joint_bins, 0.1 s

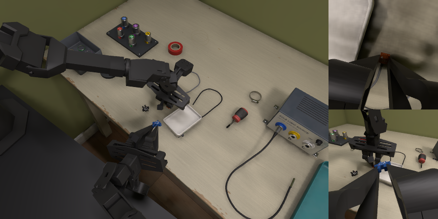R joints 83 34 91 -83 68 -78, 307 16 141, 94 13 -31, 23 -92 32, 12. L joints 47 48 63 -8 62 45, 468 70 14, 18 -2 -98, 8 100 0, 12. Camera 117 -149 664, 42 29 -86, 57 -82 0

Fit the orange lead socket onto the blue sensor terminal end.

128 128 128 128 128 127 9 128 128 128 128 131 128 7
